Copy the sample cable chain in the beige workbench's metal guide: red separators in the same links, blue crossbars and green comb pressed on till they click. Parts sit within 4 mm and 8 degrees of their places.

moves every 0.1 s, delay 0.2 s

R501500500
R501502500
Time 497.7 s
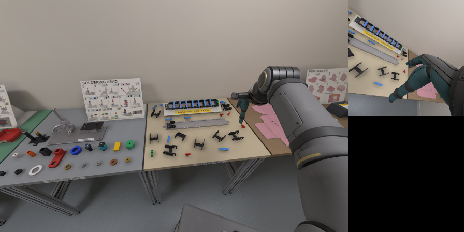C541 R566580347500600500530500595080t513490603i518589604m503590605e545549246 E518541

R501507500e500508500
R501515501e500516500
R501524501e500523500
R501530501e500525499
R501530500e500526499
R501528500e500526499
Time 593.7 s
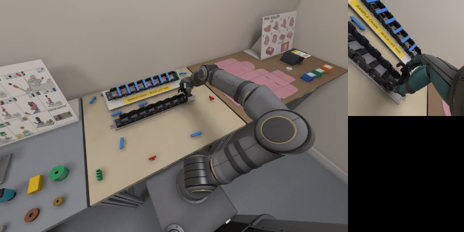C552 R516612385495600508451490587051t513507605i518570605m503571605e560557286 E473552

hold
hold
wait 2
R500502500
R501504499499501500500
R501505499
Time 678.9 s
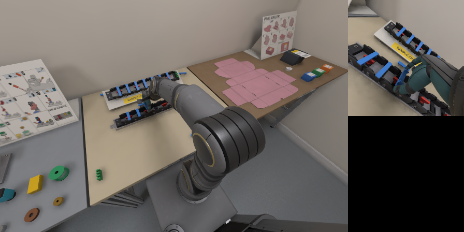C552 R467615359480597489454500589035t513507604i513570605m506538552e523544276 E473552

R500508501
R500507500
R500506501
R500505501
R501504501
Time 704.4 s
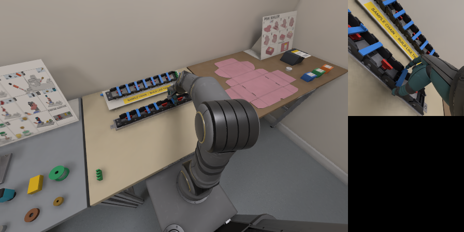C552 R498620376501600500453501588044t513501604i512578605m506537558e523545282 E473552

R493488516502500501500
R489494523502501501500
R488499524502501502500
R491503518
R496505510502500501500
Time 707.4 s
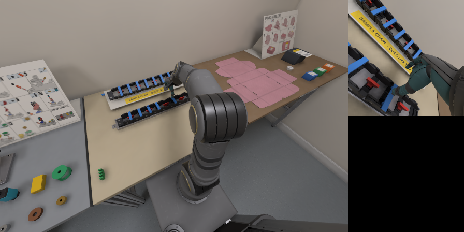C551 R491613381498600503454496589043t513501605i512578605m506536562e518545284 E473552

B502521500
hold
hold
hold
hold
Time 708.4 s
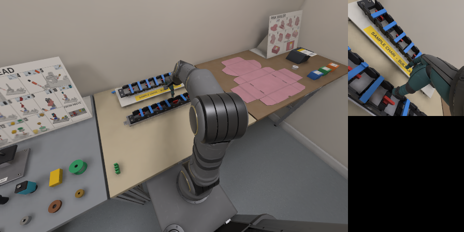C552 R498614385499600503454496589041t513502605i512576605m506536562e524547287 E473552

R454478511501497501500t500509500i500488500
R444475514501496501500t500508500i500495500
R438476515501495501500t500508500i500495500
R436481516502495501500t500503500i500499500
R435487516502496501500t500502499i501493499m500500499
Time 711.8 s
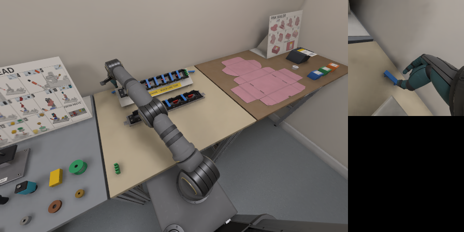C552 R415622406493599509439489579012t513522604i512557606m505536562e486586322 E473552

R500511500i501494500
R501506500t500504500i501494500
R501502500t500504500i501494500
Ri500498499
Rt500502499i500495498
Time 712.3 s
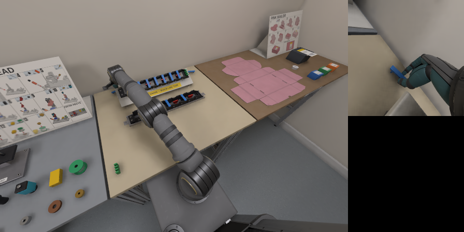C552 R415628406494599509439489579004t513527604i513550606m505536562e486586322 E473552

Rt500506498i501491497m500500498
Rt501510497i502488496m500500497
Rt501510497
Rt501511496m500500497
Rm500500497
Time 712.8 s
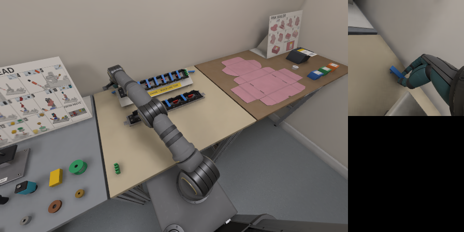C552 R415628406494599509439489579002t513527604i514548605m505536560e486586322 E473552

Rt501511497
R500495500
R501489500m500500497
R501487500
R502485500500499500500
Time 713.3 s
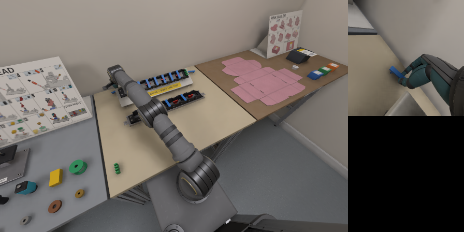C552 R415628406494599509439489579002t513528604i514548605m505536557e486586322 E473552

R509478498500496500500m500500498
R520467495500492500500
R534453491500486500500
R545446487499481500500m500501499
R555448484499477500500
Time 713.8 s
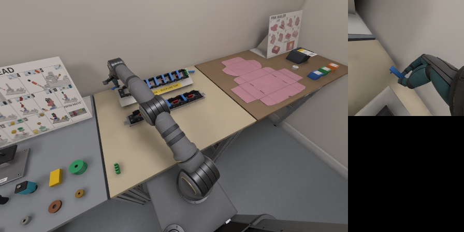C552 R419618405493599508435489575002t513528604i514548605m505537554e488582322 E473552

R560456483499474500500
R563471482500472500500
R563485482500472500500
R564496481499472500500
R564503482499472500500
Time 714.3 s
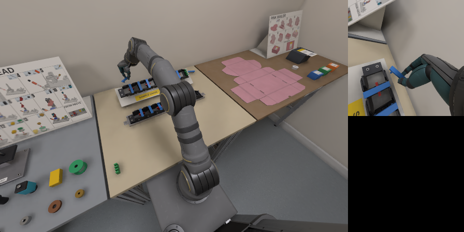C552 R442600398491599506413489547002t513528604i514548605m505538553e507564318 E473552

R564510482499472500500
R564517482499472500500
R564521482499472500500
R564523483499472500500
R564523483499472500500
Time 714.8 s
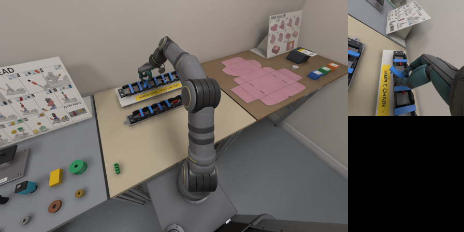C552 R470603389489599502401489508002t513528604i514548605m505538553e522558315 E473552

R562523483499472500500
R557522484499475499500e513507508
R551520486499478499500
R541516488499482499500
R531512491499486500500
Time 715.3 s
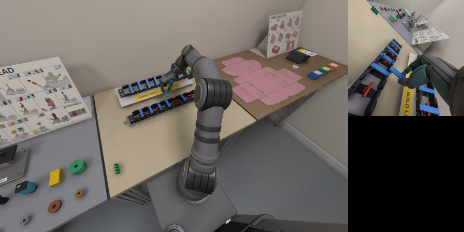C552 R495613382490599498406489469002t513528604i514548605m505538553e531560316 E473552

R519508495
hold
hold
hold
hold
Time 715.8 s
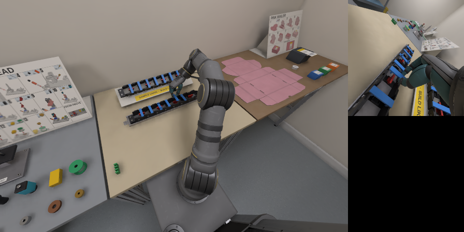C552 R506617379490599496411489455002t513528604i514548605m505538553e534562318 E473552

hold
Rt502511496
R499500500
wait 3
R500504500500500499500
R500507500500501498500
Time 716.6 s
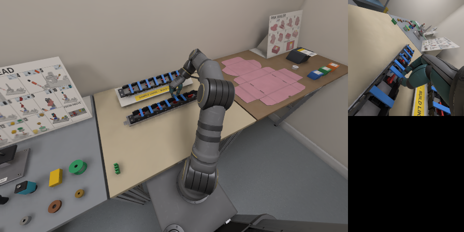C552 R505617379490599496411489455002t513528604i514548605m505538553e534562318 E473552

R500509501
R500508501
R500507500
R500506500
R500505500
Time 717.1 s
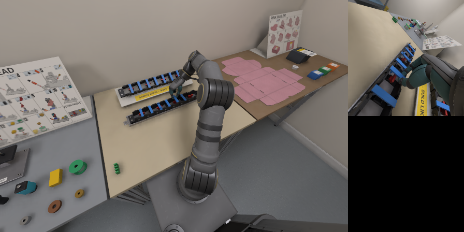C552 R506620379492600496411491456002t513528604i514548605m505538553e534562319 E473552

R500504500
R500503500
hold
hold
hold
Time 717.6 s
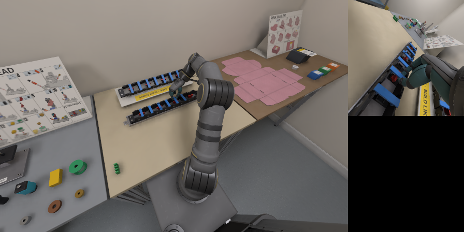C552 R506622379492600496411491456002t513528604i514548605m505538553e534562319 E473552

Rt501506499i501495499
Rt500500501i500499500
Rt500499500i500501500
Rt500498499i500501499
Ri500502499
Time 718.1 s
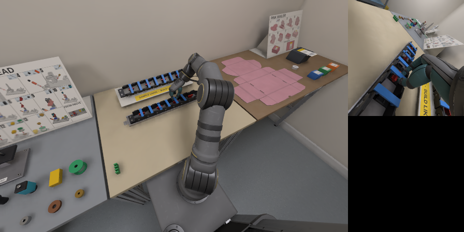C552 R506622379492600496411491456003t513527604i514549606m505538553e534562319 E473552

Rt500497500i499503500
R500499501t500495500i499507500m500499503
Rt500497500i499505500
Rt500499500m500499507
R500500500
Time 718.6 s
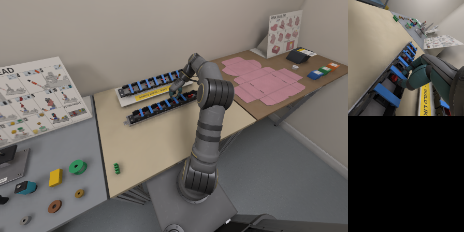C552 R506622379492600496411491456009t513524604i513553605m505537553e534562319 E473552

R500497500
R500491500m500501503
R500487500500503500500t500494500i500506500m500500502
R499485500500508500500m500500502
R499487501500516499500
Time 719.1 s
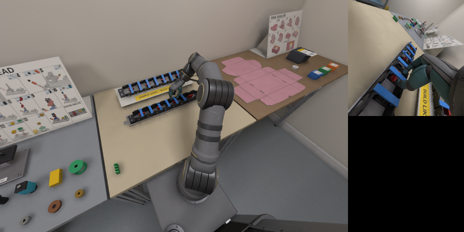C552 R506621379492600496411491456011t513522604i513556605m505536560e534562319 E473552

R498491501501525499500
R498494502501531499500i500501500
R498497502501536498500
R498498502500539498500
R498499502500540498500
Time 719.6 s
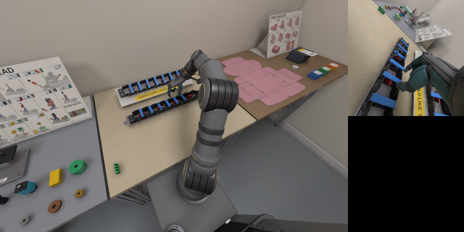C552 R505616379492600498402492481020t513517604i513562605m505536562e533557311 E473552

R498500502500540499500
R498501502500540499500
R497501502500538499500
R498501502500534499500
R498503502500528499500
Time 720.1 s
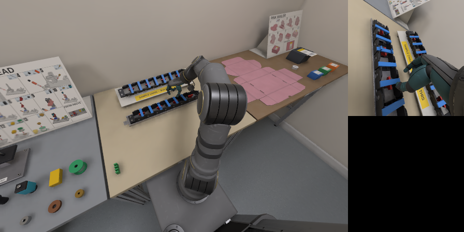C552 R504616380495600502408495539020t513516604i513562605m505536562e529550297 E473552

R499506502499522499500
R499508501499515499500
R499508501
R500509500
R500512500
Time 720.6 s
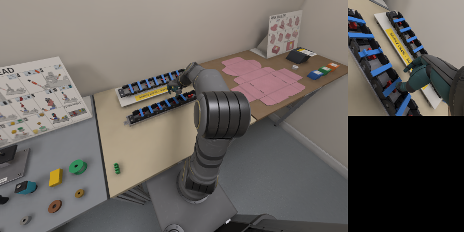C552 R503618381498600502431497572020t513516604i513562605m505536562e526548289 E473552

R500513500
R500515500500500500500
R499515501t500499501
R499515501
hold
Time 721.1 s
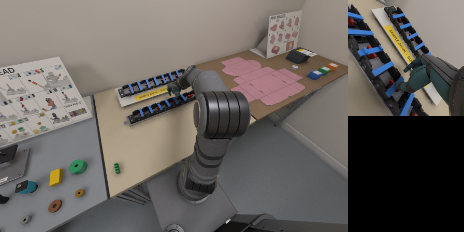C552 R503620381498600503433497574019t513517603i513562605m505536562e526548290 E473552

Rt499497502
hold
Rt499497503
R499512501t499496502
R499507501t499496502
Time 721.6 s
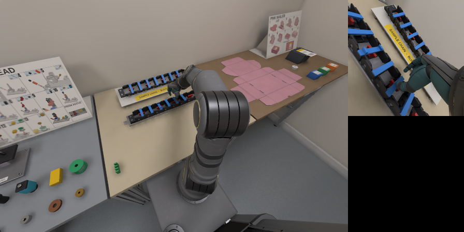C552 R503620382499600502434498575019t513518603i513562605m505536562e526548290 E473552

R499498501
R499488501t499495502
R499483500t499495501
R500485500t500499500
Rt501502499
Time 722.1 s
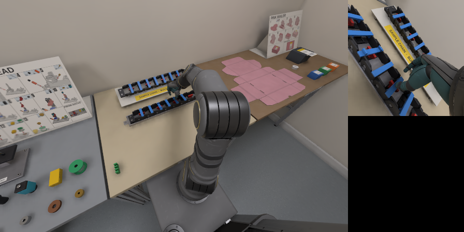C552 R498614379499600501433498574022t512515606i513562605m505536562e522542287 E473552

Rt501503499
hold
Rt500501499
B500496500
B500485500
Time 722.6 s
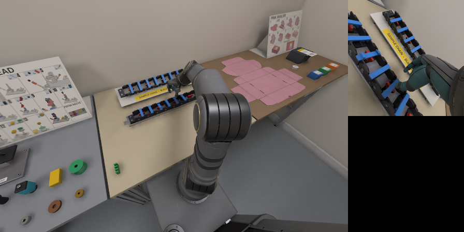C552 R498610379498600503433497574021t513516605i513562605m505536562e521542286 E473552

B500469499
B500456498
B500449498
B500447499
B501451499
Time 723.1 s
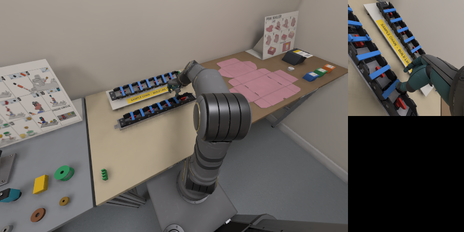C551 R500614383498600503433497574020t513516604i513562605m505536562e520546288 E473552

B501461499
B500475499
hold
hold
hold
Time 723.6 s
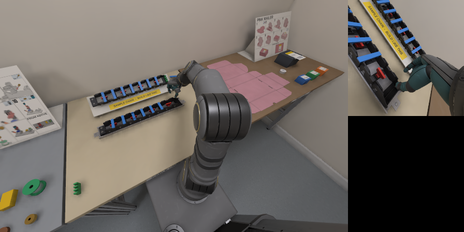C552 R498613380498600502432497574020t513516604i513562605m505536562e520545286 E473552

hold
hold
hold
R500495510500503500500i500499500
R500489522500506500500t500504500i500495500
R499482538501510501500
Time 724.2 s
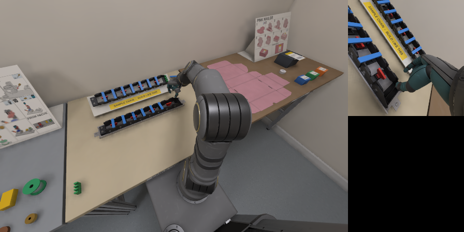C551 R498613380498600503432497574020t513516604i513562605m505536562e521545287 E473552

R498477550502513501500t500504500i500495500
R498473560502516501500t500504500
R498472566502518501500i500497499
R498480569502519501500t500501500i500499500
R498492570503519501500t500501500i500498500
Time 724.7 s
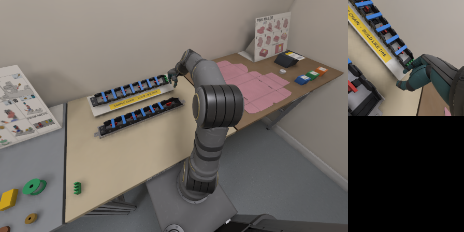C551 R497605396497600504444496583014t513520604i513557605m505536562e522547298 E473552

R498512570503519501500t500505499i500495499m500500499
R498528569504519501500t500502500i500499500m500501500
R498537564503517501500t499500500i500502500
R498536557504515500500t500498501m500500501
R498530544505512500500
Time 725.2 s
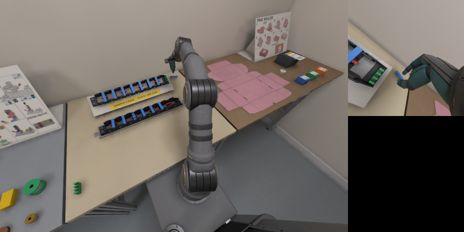C551 R496604426497600506470493595007t513524604i513553605m505536562e517561321 E473552

R498523532506509500500t500499500
R498513519
hold
R501502504501501500500
R501500501
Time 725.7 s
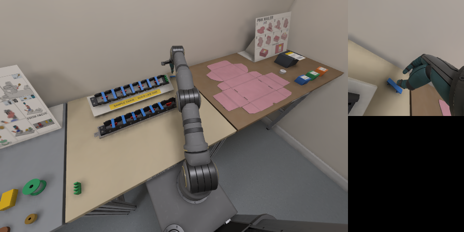C552 R496616440498599512486487598011t513522605i513556605m506537563e513583331 E473552

hold
R500500499
R501503494499501500500
R502507490497501500500
R502511490
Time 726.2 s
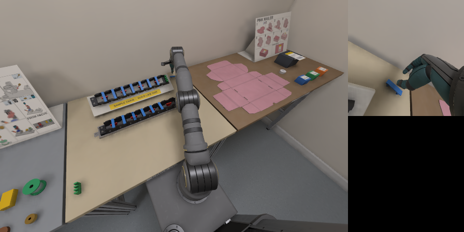C552 R496617445498599513487487598011t513522604i513556605m506537563e513584337 E473552

R501513494
R500515498
R500517500t500503500i500499500
R500515500t500505500i500497500
R500511500
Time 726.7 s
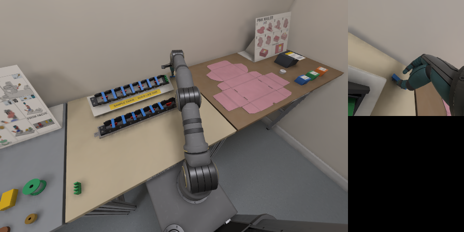C552 R496621442499599511488489599011t513522604i513556605m506537563e512578334 E473552

R500507500t500504500i500497500
Rt500504500i500496500
Rt500504500
Rt500504500i500496500
Rt500502499i500498499
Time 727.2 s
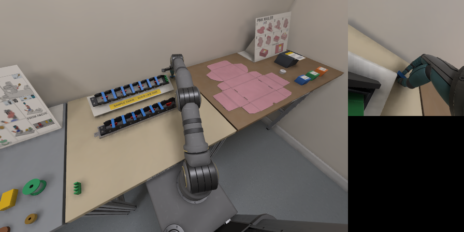C552 R496626442499599511488489599004t513528604i513553605m506536563e512579334 E473552

Rt500506498i501494498m500500498
Rt501510496i502491496m500500497
hold
Rt501510497i501491497m500500497
R500499500m500500497
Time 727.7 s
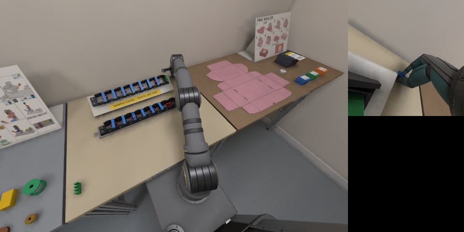C552 R496626442499599511488489599001t513530604i513551605m506537561e512579334 E473552

R500494500
R500489500m500500497
R500487500
R500486498500501500500
R500478491500505500500m500500498
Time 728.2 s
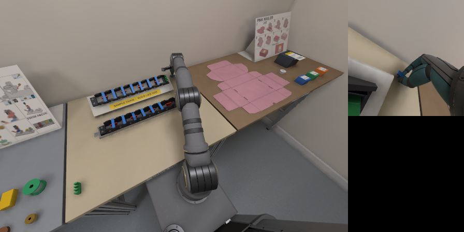C552 R496624438499599511488489599001t513530604i513551605m506537557e513579330 E473552

R499466481500509500500
R497453467500516500500
R496445456499522500500m500501498
R495448446499527500500
R495458441499530500500
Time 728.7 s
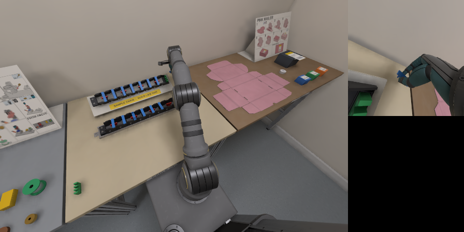C552 R496611430500599511500489599001t513530604i513551605m506537554e510570323 E473552

R496478438500531500500
R496496438500532500500
R496512438500532500500
R495521438499532499500
R495526438499532499500
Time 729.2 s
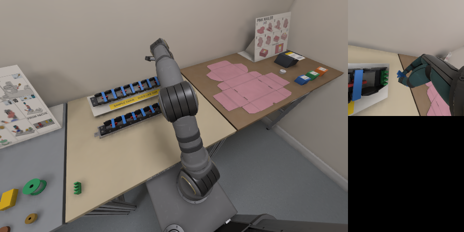C551 R493599409503599510543489590001t513530604i513551605m506538553e502554306 E473552

R495527438499532499500
R496526443499529499500
R496523450499526499500
R497519461499521499500
R498515471499516500500
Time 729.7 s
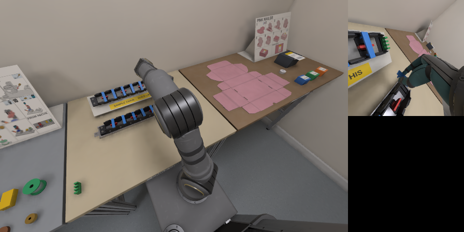C551 R491610383508599507578489562001t513530604i513551605m506538553e502549293 E473552

R499509483
R500504492499504500500
hold
hold
hold
